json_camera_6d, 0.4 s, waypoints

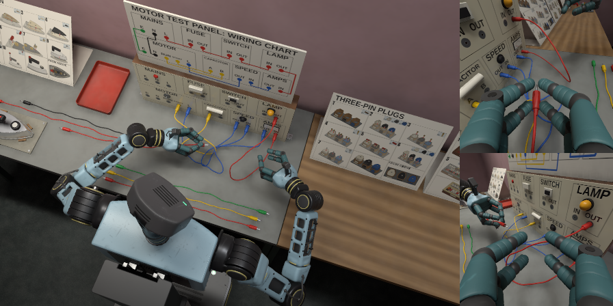R 123 18 1593, -57 -60 56, 81 -53 25, 23, tips 18 -19 131, 19 19 131, -19 19 131, -19 -19 131. L -116 -36 1688, 90 11 42, 3 95 -31, 3, tips 19 10 131, 19 -10 131, -19 -12 132, -19 12 132. Base. Camera 1682, 2 -39 -92
{"right": {"position": [0.123, 0.018, 1.593], "rotation": [-0.145, -0.592, -0.792, 0.806, -0.535, 0.252], "gripper": 0.023, "thumb": [0.018, -0.019, 0.131], "index": [0.019, 0.019, 0.131], "middle": [-0.019, 0.019, 0.131], "ring": [-0.019, -0.019, 0.131]}, "left": {"position": [-0.116, -0.036, 1.688], "rotation": [0.437, -0.287, -0.852, 0.029, 0.952, -0.306], "gripper": 0.003, "thumb": [0.019, 0.010, 0.131], "index": [0.019, -0.010, 0.131], "middle": [-0.019, -0.012, 0.132], "ring": [-0.019, 0.012, 0.132]}, "base": [0.000, 0.000, 0.000]}

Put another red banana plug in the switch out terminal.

{"right": {"position": [0.123, 0.018, 1.593], "rotation": [-0.145, -0.593, -0.792, 0.806, -0.535, 0.252], "gripper": 0.023, "thumb": [0.018, -0.020, 0.131], "index": [0.019, 0.019, 0.131], "middle": [-0.019, 0.019, 0.131], "ring": [-0.019, -0.020, 0.131]}, "left": {"position": [-0.073, -0.096, 1.637], "rotation": [0.432, -0.341, -0.835, 0.422, 0.895, -0.147], "gripper": 0.003, "thumb": [0.019, 0.010, 0.131], "index": [0.019, -0.010, 0.131], "middle": [-0.019, 0.001, 0.127], "ring": [-0.019, -0.001, 0.126]}, "base": [0.000, 0.000, 0.000]}
